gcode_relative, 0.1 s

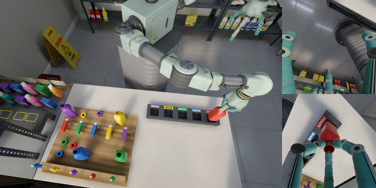R 641 -79 196, 0 0 -100, 71 -70 0, 19, tips 0 -17 146, 14 8 146, -17 9 146. L 451 201 416, 0 0 -100, 0 -100 0, 142, tips 0 82 147, 71 -41 147, -71 -41 147. Base. Camera 526 -591 879, -34 34 -88, 72 69 -1

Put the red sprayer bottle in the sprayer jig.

T1 G91 G1 X-0.2 Y-0.4 Z-0.1 A0.0 B0.0 C0.0 S4.4
